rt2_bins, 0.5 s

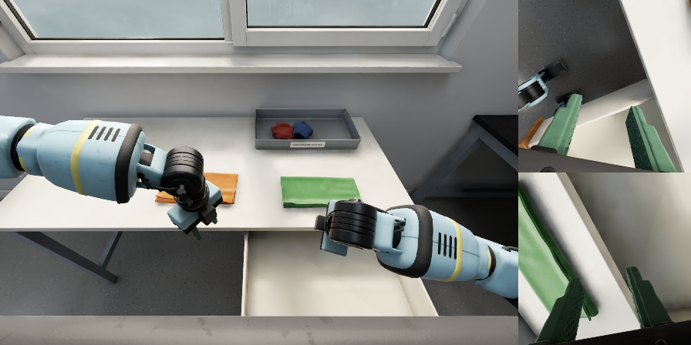R 415 -183 865, 42 -10 -90, -87 26 -43, 44. L 406 138 893, -1 1 -100, 80 -61 -1, 46. Base. Head 0 48. Camera 156 0 1379, 67 0 -74, 0 -100 0

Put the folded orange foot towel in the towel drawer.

0 135 145 139 142 167 84 146 134 126 128 128 128 109 142 128 128 128 128 128
